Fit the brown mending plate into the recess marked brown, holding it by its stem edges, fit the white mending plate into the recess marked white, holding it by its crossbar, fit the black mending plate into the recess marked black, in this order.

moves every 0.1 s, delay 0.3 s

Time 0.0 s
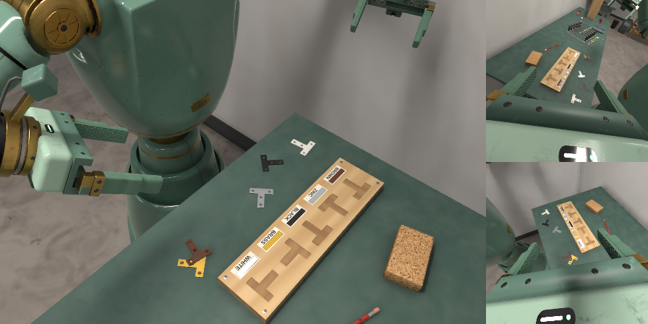C547 R467594341574555539554486417110e375608347 L567602427461539417409497542110e561610533

hold
R501505500500501501500
R502514500501503502500
R504522496501506503500
R506527491501508504500
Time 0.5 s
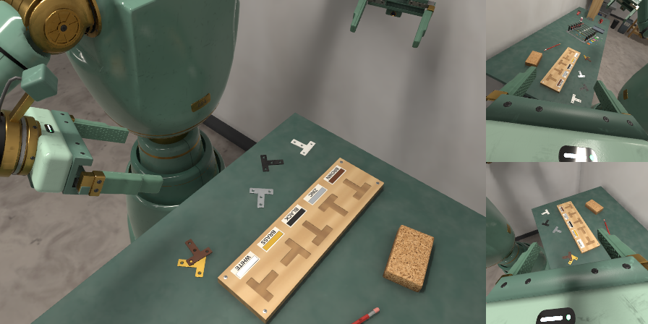C547 R467595341574556538553487416110e375609347 L567602427461539417409497542110e561610533

R507533488502510505500
R508538486502513506493
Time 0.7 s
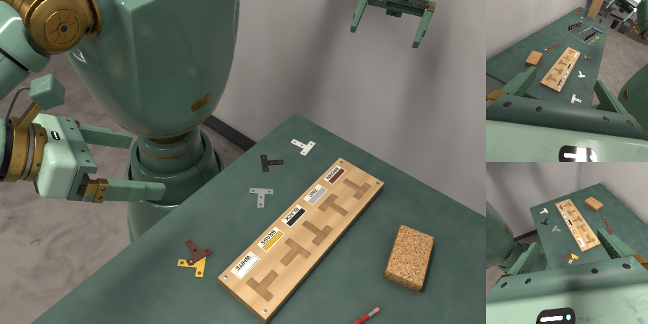C547 R468600340574557536550489414110e375611349 L567602427461539417409497542110e561610533

R509540485502515507500
R510540485503516508482
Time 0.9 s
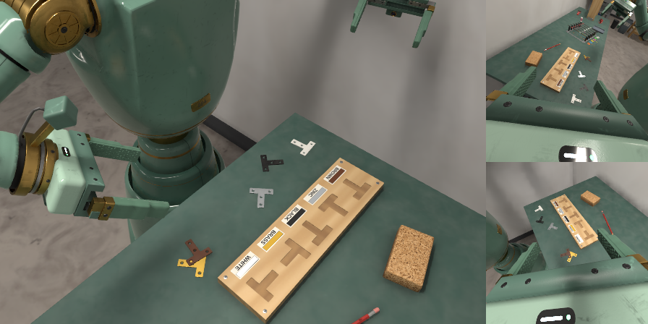C547 R470607337574559531544492411110e374613351 L567602427461539417409497542110e561610533

R511538487503516508500
R511537489503516509486e506508501
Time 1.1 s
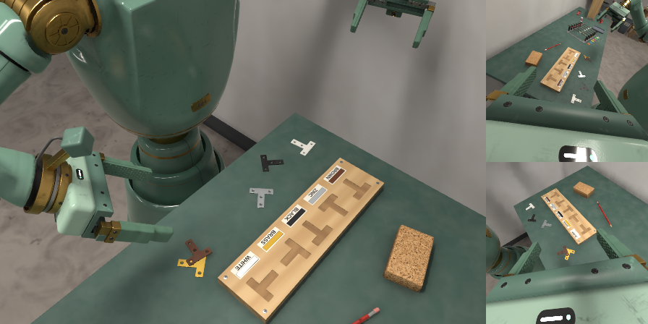C547 R472616334574562524534495406103e374615352 L567602427461539417409497542110e561610533

R511534491502516509500
R511532493502517508486
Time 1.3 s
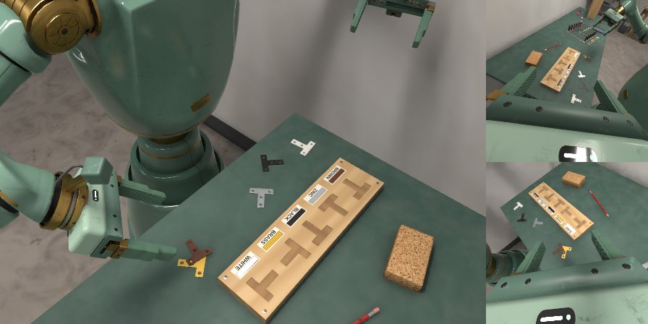C547 R474625331573566517523500403088e374616353 L567602427461539417409497542110e561610533

R512531495503517508500
R512529497503516508486
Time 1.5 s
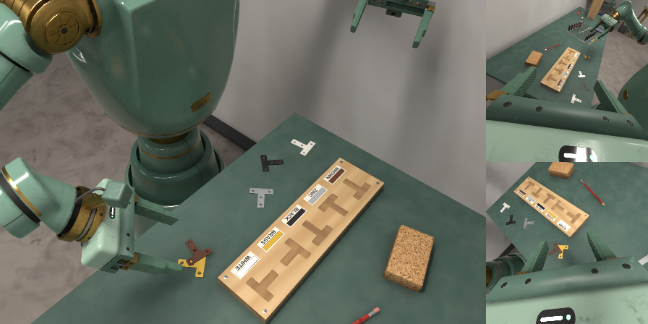C547 R477632329570571510511503401074e376618353 L567602427461539417409497542110e561610533

R512528500502516508500
R512526503502516508486
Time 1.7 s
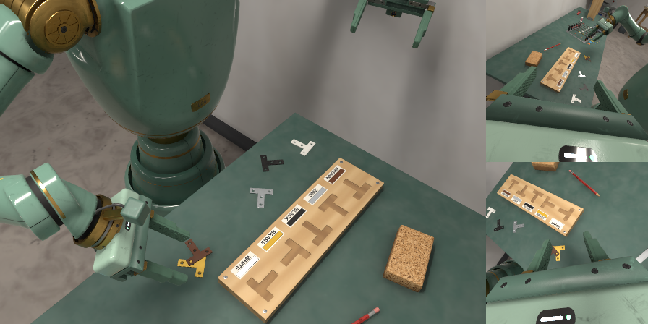C547 R479640327566575503498506400060e378620352 L567602427461539417409497542110e561610533

R511524506503516508500
R509521509503516508494
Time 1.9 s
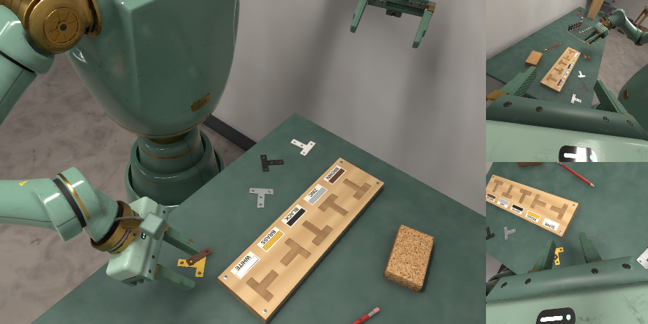C547 R482646327562579497486507401046e382622351 L567602427461539417409497542110e561610533

R507518513503516508500
R504516516503516508500e516504494
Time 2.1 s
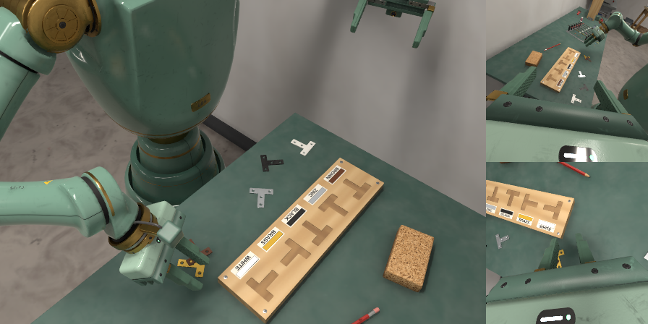C547 R484652328556583492473509404032e386624351 L567602427461539417409497542110e561610533

R502513518503515508500e513487482
R500510519503515508500e512468469
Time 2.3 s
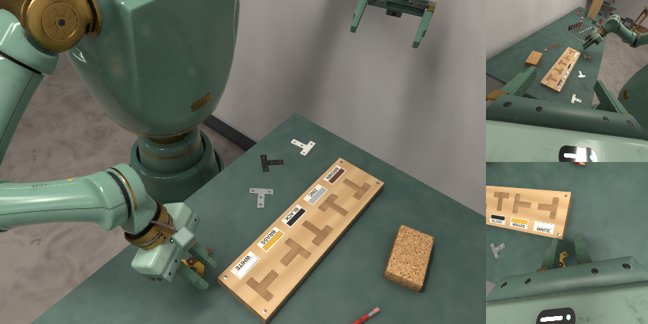C547 R486656330549586487461509409026e390627350 L567602427461539417409497542110e561610533

R495508519503515508500e514458465
R490507520503515508500e517459469
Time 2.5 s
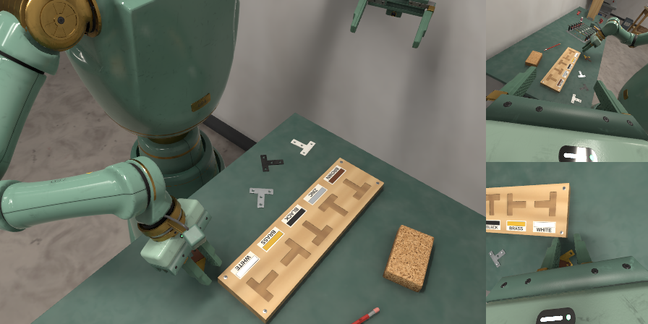C547 R487659334542589484449508414026e393625347 L567602427461539417409497542110e561610533

R485504520504516508500e517463475
R482502520504515508500e517471482
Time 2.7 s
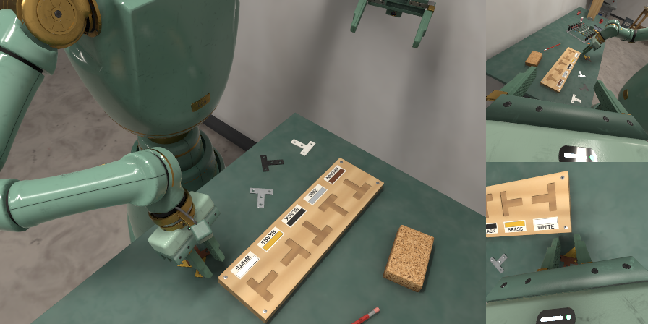C547 R486661338535592480439506421026e396616339 L567602427461539417409497542110e561610533

R481500518503513508500e514480488
R483498516503511506500e509487493
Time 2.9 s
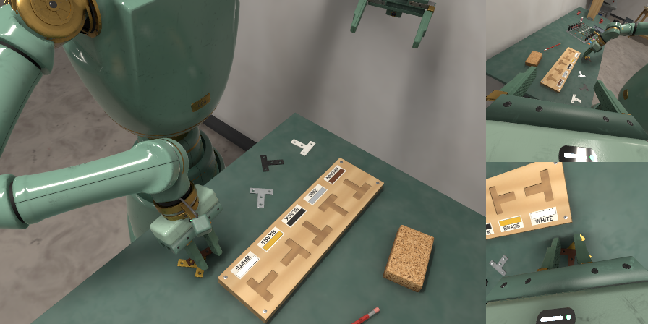C547 R483663343527594479429504429026e400608334 L567602427461539417409497542110e561610533

R488498511502506504500e505493497
R495499504501502502500
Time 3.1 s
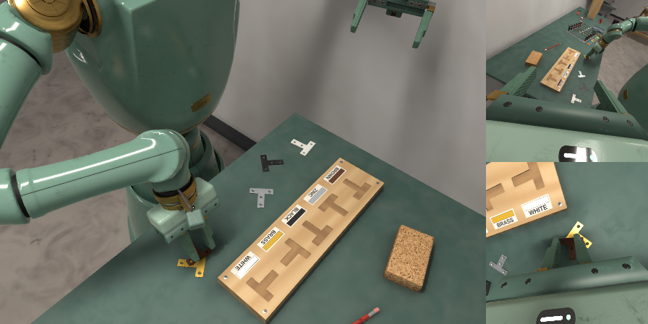C547 R479663347519596478422501437026e403603331 L567602427461539417409497542110e561610533

R499500501
hold
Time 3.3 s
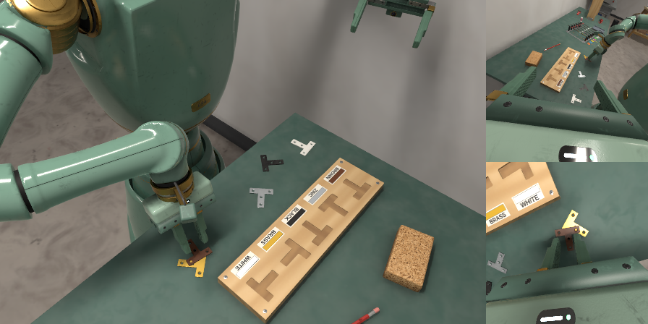C547 R476662349516596478419500442026e403602330 L567602427461539417409497542110e561610533

hold
R502501499499500499500e505493497
